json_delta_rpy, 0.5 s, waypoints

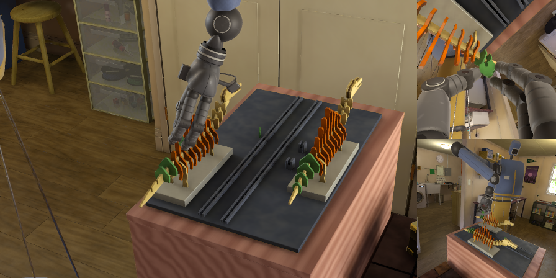R 517 -354 178, -46 -11 -88, -9 -98 17, 19, tips 0 -21 176, 15 24 178, -15 17 176. Base. Camera 284 -1552 927, 20 82 -53, 96 -27 -5

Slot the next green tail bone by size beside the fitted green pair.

{"arm": {"position": {"x": -63.1, "y": -23.3, "z": -15.9}, "rotation": {"roll": -0.8, "pitch": 0.7, "yaw": 29.4}, "grip": 0.03, "thumb": {"thumb_x": 0.0, "thumb_y": 6.0, "thumb_z": -2.1}, "index": {"index_x": 0.0, "index_y": -9.0, "index_z": -2.3}, "middle": {"middle_x": 0.0, "middle_y": -0.1, "middle_z": 0.0}}}
